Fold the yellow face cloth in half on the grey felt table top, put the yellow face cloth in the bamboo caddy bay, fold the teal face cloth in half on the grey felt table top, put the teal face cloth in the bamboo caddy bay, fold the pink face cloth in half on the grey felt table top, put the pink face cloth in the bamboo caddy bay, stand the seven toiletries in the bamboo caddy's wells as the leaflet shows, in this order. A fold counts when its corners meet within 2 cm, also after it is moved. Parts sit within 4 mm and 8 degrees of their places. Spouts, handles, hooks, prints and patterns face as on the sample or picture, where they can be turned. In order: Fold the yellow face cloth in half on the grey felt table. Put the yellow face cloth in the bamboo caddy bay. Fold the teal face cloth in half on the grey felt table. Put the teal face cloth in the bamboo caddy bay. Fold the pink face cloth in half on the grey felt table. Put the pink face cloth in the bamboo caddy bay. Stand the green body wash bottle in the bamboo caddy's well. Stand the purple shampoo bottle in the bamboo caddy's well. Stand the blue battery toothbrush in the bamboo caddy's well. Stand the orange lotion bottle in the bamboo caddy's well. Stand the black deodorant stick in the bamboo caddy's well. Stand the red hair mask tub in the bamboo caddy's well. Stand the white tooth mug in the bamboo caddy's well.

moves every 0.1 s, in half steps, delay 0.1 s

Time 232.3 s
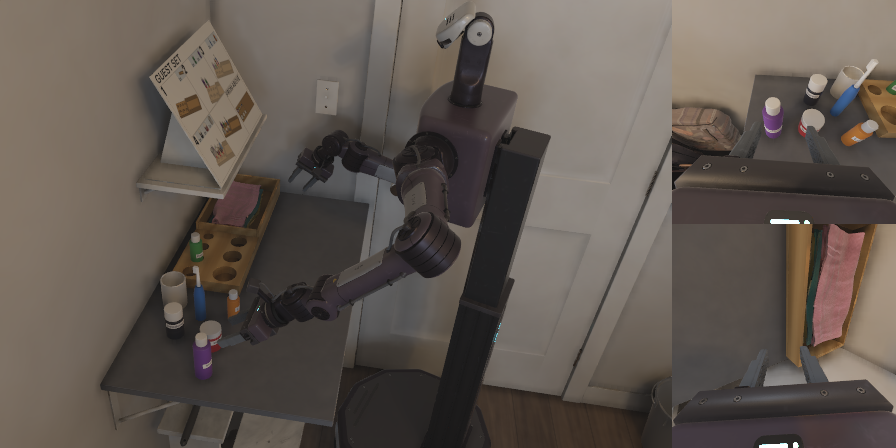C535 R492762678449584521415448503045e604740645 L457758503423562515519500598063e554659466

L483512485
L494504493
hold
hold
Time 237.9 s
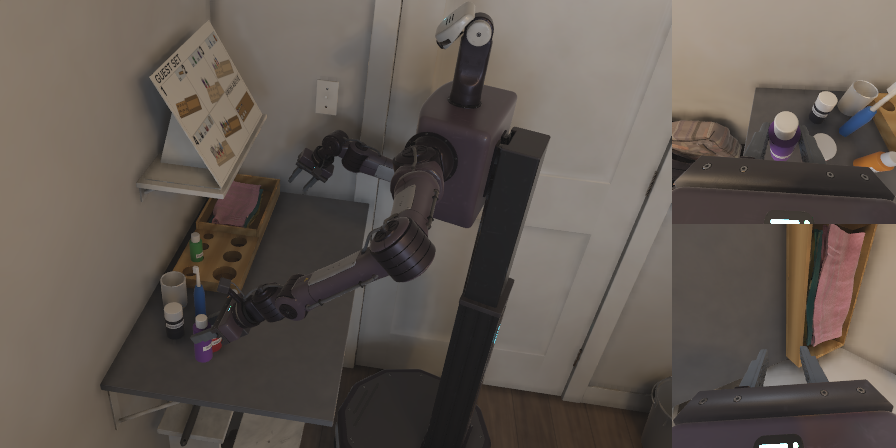C535 R492762678449584521415448503045e604740645 L444754506422561515520500598039e549660467

L512458551
L513466554500502500500
L515470560
L515474564
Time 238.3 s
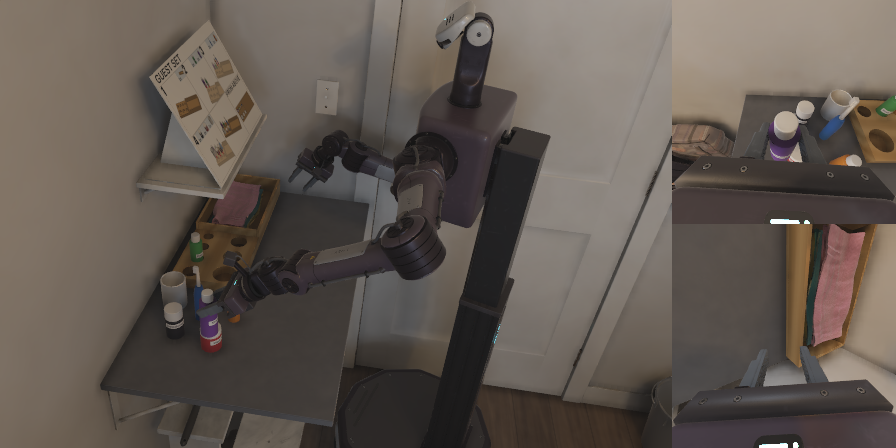C535 R492762678449584521415448503045e604740645 L446745517422561516520500598039e550660466

L516482566
L514488569500502500500
L512492569
L512496567
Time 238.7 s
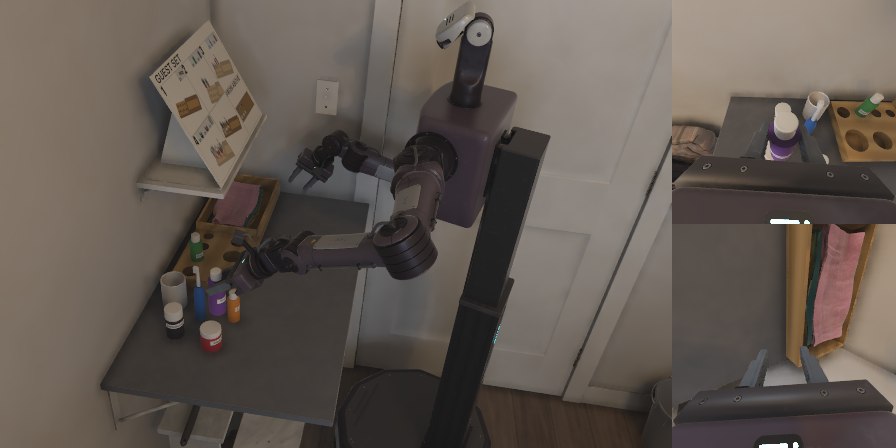C535 R492762678449584521415448503045e604740645 L449742532423561517521500598039e544661468

L510498567
L510496569500502500500
L510496567
L507498566
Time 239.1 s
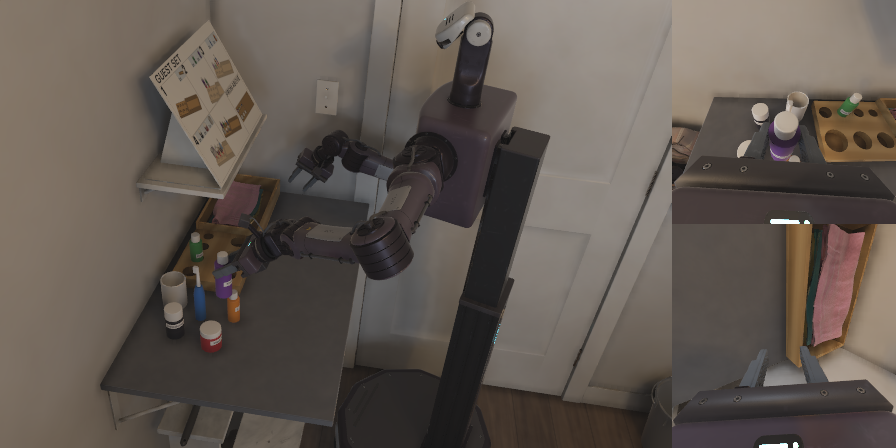C535 R491762678449584521415448503045e604740645 L451742547423561517522500598039e533665471

L501506565500502500500
L495516564
L486522562500502500500
L482524561
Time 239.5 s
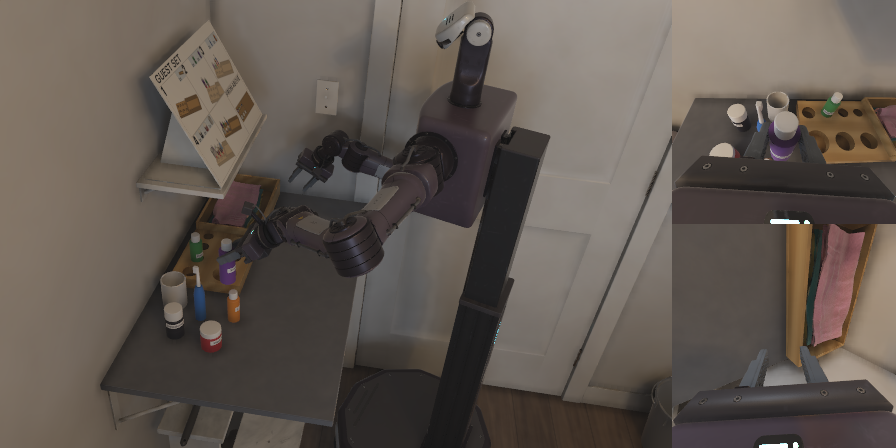C535 R492762678449584521415448503045e604740646 L450745561423562518523500597039e520670478

L477524556500502502500e439518551
L474522550
L467520548500502500500
L462524545
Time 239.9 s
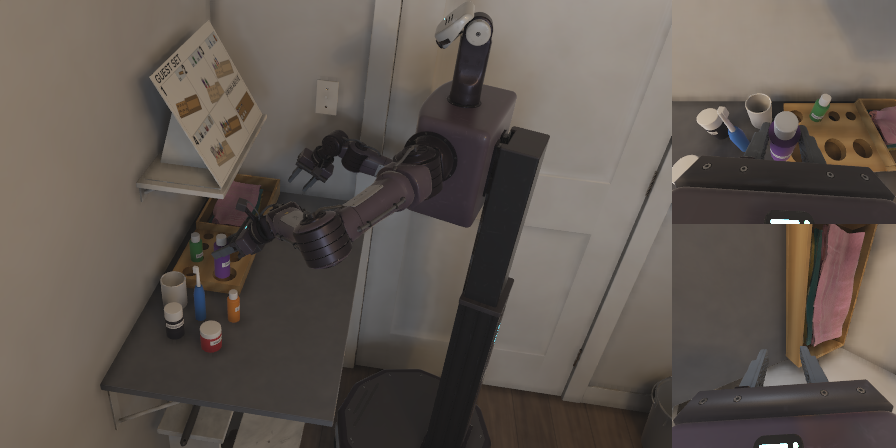C535 R491762678449584521415448503045e604740646 L443751573423561519524500597039e508674489

L456522542
L450520537
L447516531500502500500
L448514525
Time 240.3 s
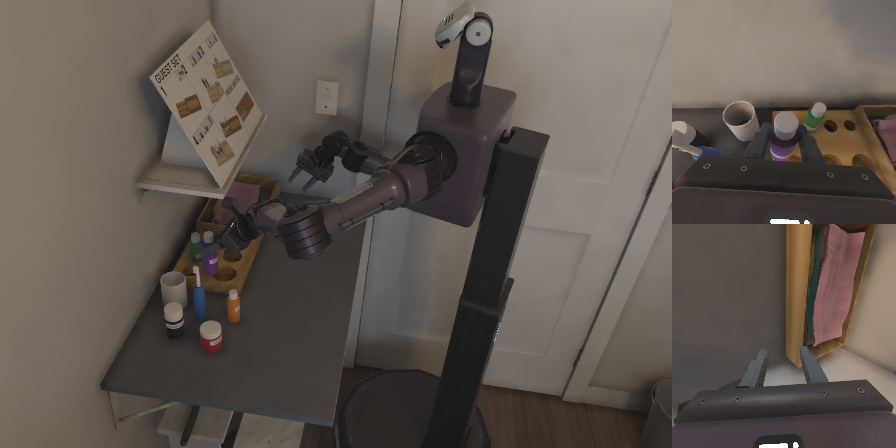C535 R491762678449584521415448503045e604740646 L432756582424562519525500597039e500678499

L455512518
L464508512
L473504508
L483502506
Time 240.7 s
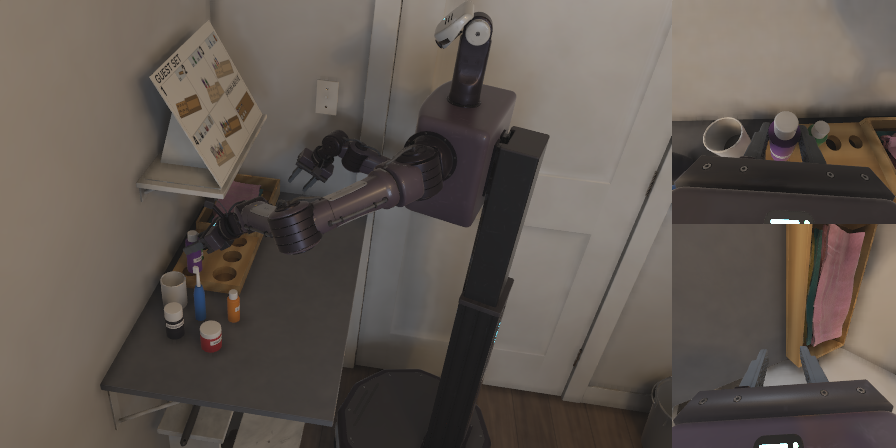C535 R491762678449584521415448503045e604740646 L422759586424562520525500597039e497680505

L493500504
hold
hold
hold
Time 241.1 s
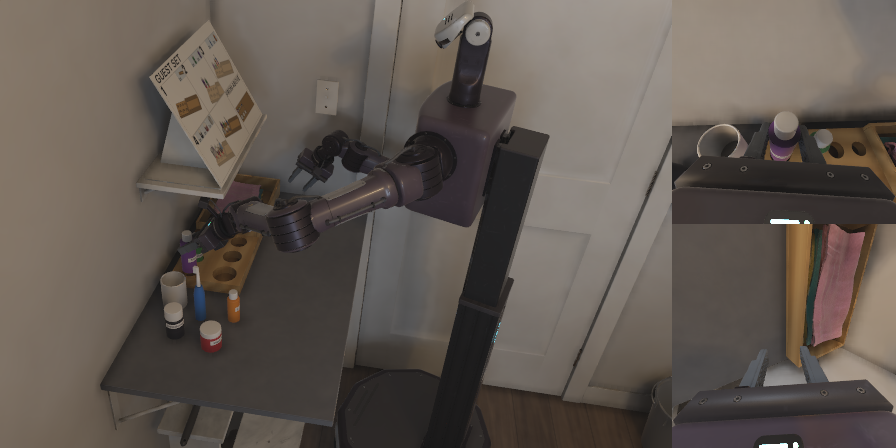C535 R492762678449584521415448503045e604740646 L420760586424562520525500597039e497680506

L504498499500500502500
hold
L506500499500500502500
L504502499
L504504499
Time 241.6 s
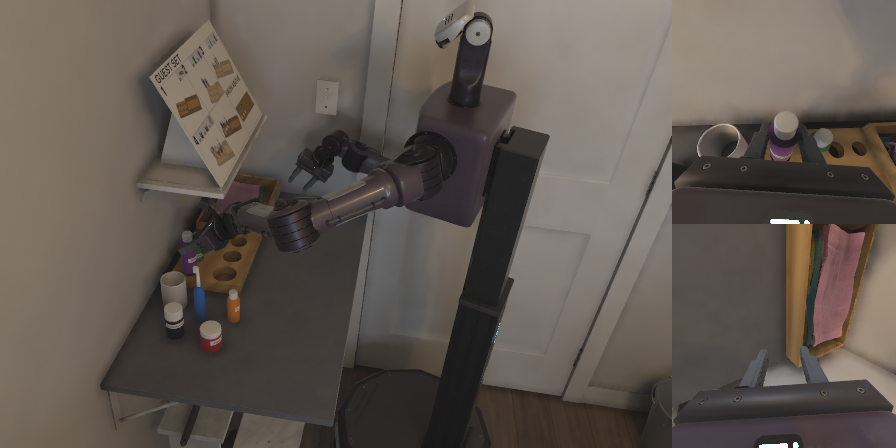C535 R492762678449584521415448503045e604740646 L420760586423561520525500597039e497680505

L502502502
L502502502
L502504502
L504504501
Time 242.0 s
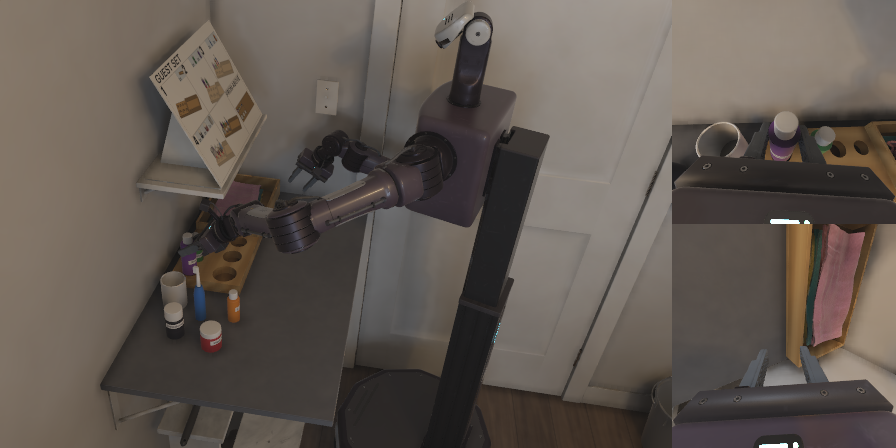C535 R492762678449584521415448503045e604740646 L420762586423561520525500597039e497681506

L504504501
L504504501
L502506502
L502506502
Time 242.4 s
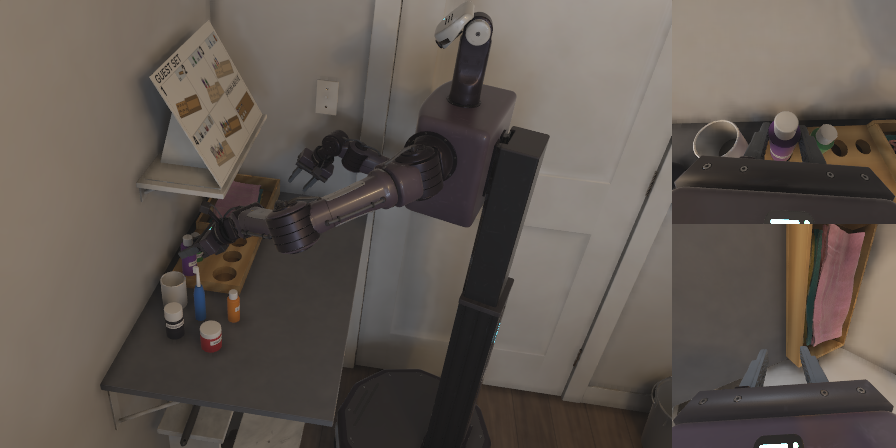C535 R492762678449584521415448503045e604740646 L420763586423561520525500597039e497681507

L504506499
L504506499
L502506500
L502506502
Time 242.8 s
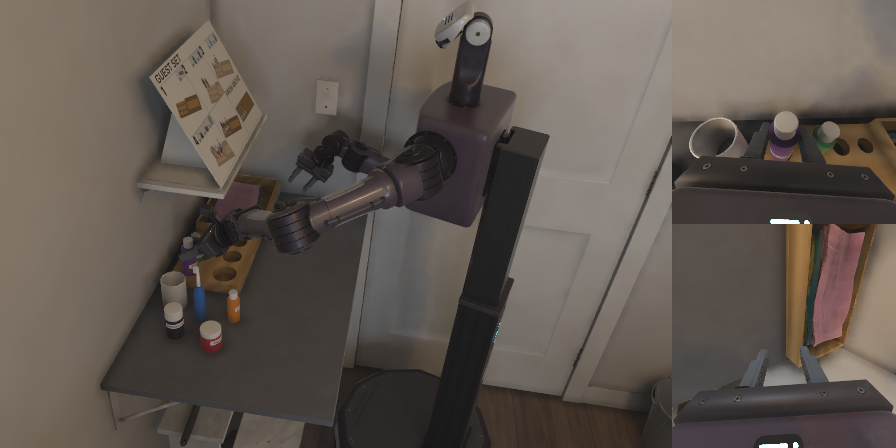C535 R492762678449584521415448503045e604740646 L420765586423561520525500597039e497682507

L504506501
L504506501
hold
L502502502
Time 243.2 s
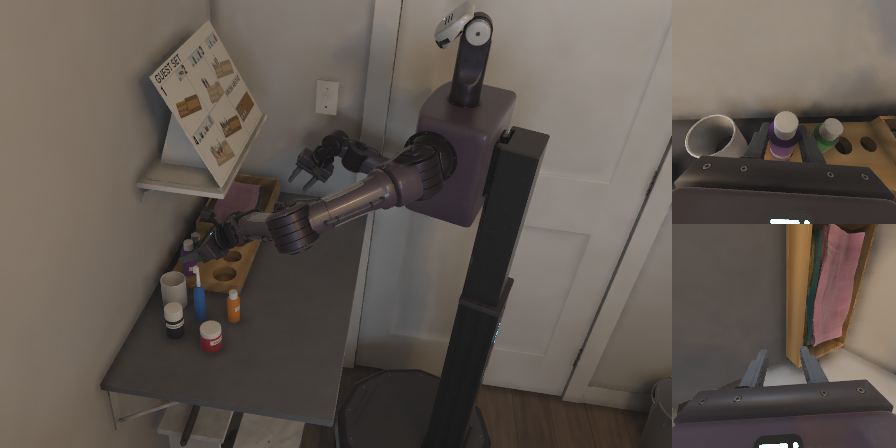C535 R492762678449584521415448503045e604740646 L420767586423561520525500597039e496683508

L502502500
hold
L504500499
hold
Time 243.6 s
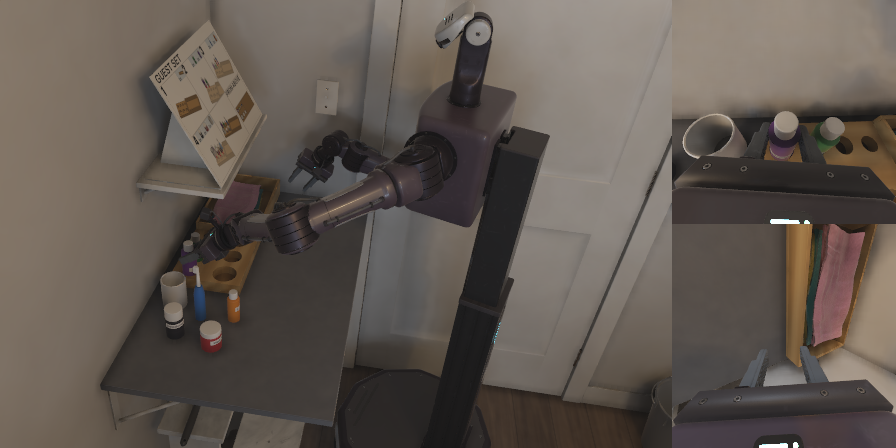C535 R492762678449584521415448503045e604740646 L420768586423560520525500597039e496683508

hold
L502502502500500500510
L502502502500500500507
hold
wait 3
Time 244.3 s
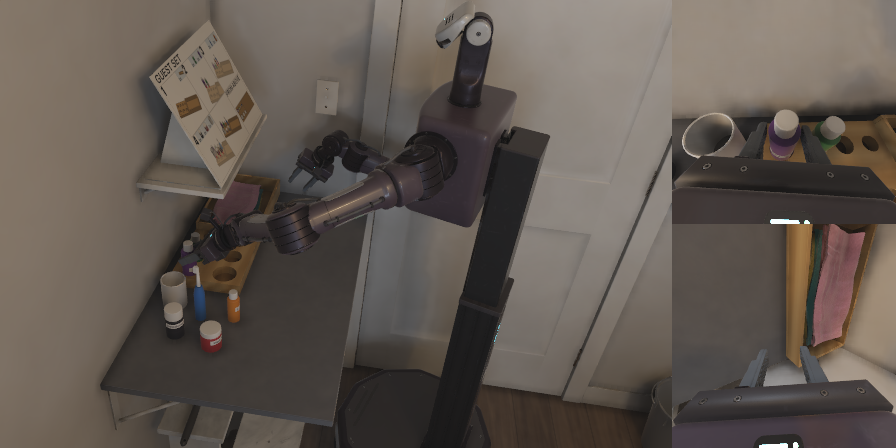C535 R491762678449584521415448503045e604740646 L420768586423561520525500597049e496684508

L506492499
L512488498e498490498
L518484496
L522480496
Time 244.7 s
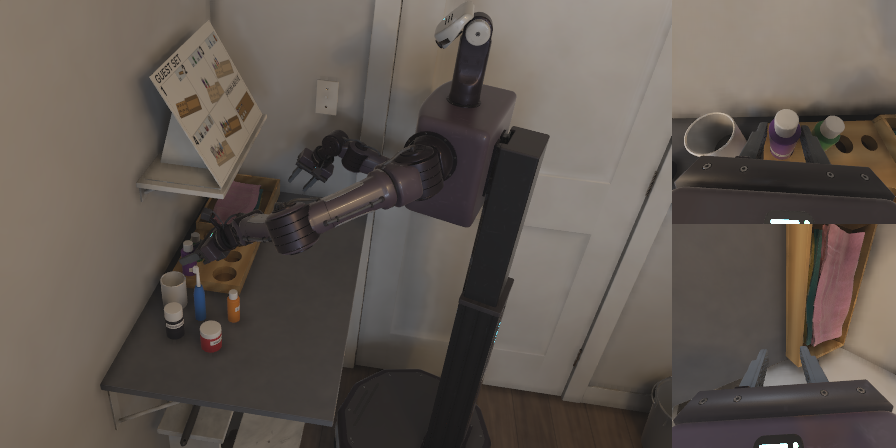C535 R492762678449584521415448503045e604740646 L421767586423560520525500597046e496682507

L529476494
L533470493
L533470493
L527476494
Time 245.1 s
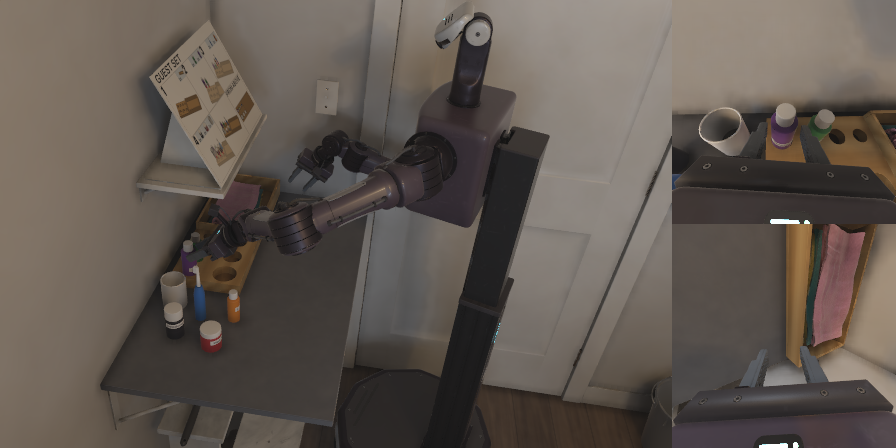C535 R492762678449584521415448503045e604740646 L427762584423561520525500597046e499679502

L522482496
L516486497
L512492500
hold
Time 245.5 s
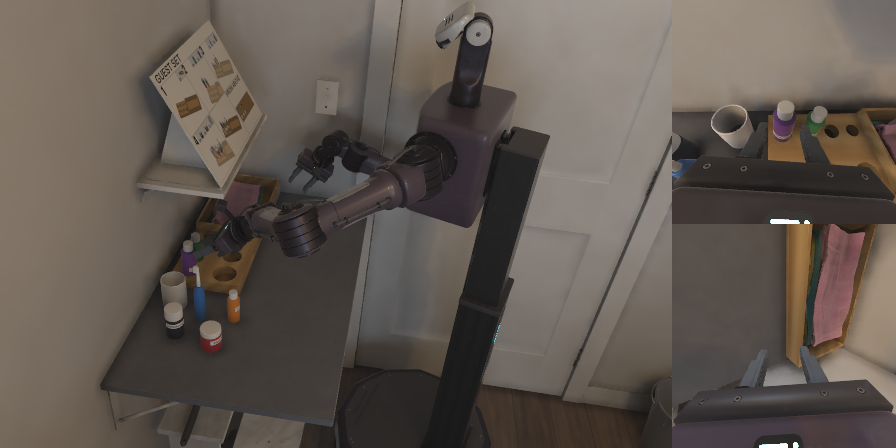C535 R492762678449584521415448503045e604740646 L431758583423561520525500597046e500678499

hold
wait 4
L502500500
hold
hold
